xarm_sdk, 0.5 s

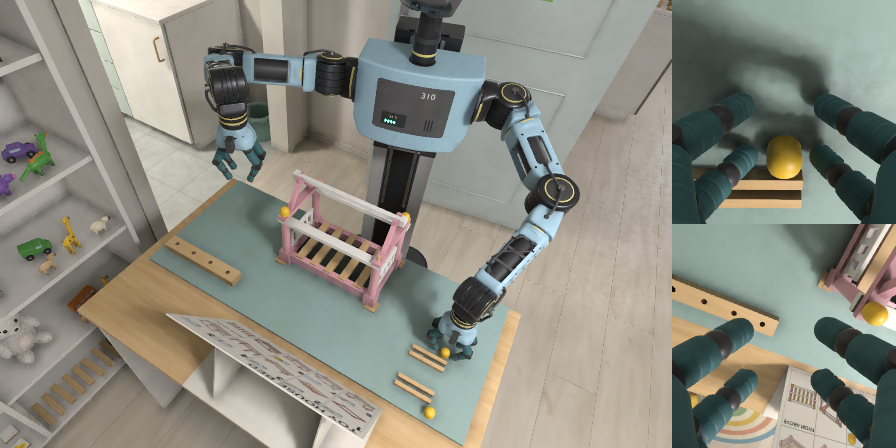R 422 -354 319, 0 0 -100, -15 99 0, 35, tips 19 -25 131, 19 26 131, -19 25 131, -19 -25 131. L 564 222 26, 0 0 -100, 26 97 0, 34, tips 19 25 131, 19 -25 131, -19 -25 131, -19 25 131. Base. Camera 1089 28 961, -66 -14 -74, -26 96 5
right.set_servo_cartesian([421.9, -353.8, 319.4, -179.9, -0.1, -171.4])
right.set_gripper_position(264)
right.move_thumb(18.6, -25.3, 130.8)
right.move_index(18.6, 25.6, 131.3)
right.move_middle(-18.6, 25.4, 130.7)
right.move_ring(-18.6, -25.3, 131.4)
left.set_servo_cartesian([564.0, 221.9, 25.6, 180.0, -0.2, 165.0])
left.set_gripper_position(258)
left.move_thumb(18.5, 25.0, 130.8)
left.move_index(18.6, -25.0, 131.4)
left.move_middle(-18.6, -25.1, 131.0)
left.move_ring(-18.6, 25.0, 131.1)
base.move(0.0, 0.0, 0.0)

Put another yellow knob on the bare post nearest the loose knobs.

right.set_servo_cartesian([421.9, -353.9, 319.3, -179.8, -0.1, -171.4])
right.move_index(18.6, 25.3, 131.3)
right.move_middle(-18.6, 25.8, 131.5)
right.move_ring(-18.6, -26.0, 130.8)
left.set_servo_cartesian([564.3, 221.2, 24.1, 180.0, 0.0, 165.0])
left.set_gripper_position(180)
left.move_thumb(18.5, 21.0, 130.9)
left.move_index(18.6, -19.0, 131.4)
left.move_middle(-18.6, -20.1, 131.0)
left.move_ring(-18.6, 20.0, 131.1)
